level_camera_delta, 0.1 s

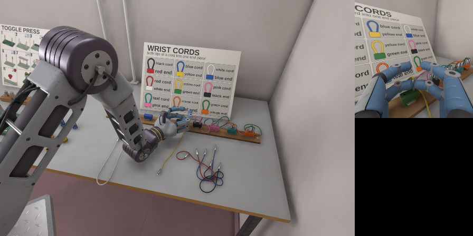R 50 550 631, 67 0 74, 74 -1 -67, 16, tips 18 -11 141, 18 21 144, -18 8 131, -18 -9 131. Camera 622, 2 67 74, 100 -3 0

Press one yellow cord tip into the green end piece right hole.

R500510500499500500499t500500500i500500500m500474479r500527479
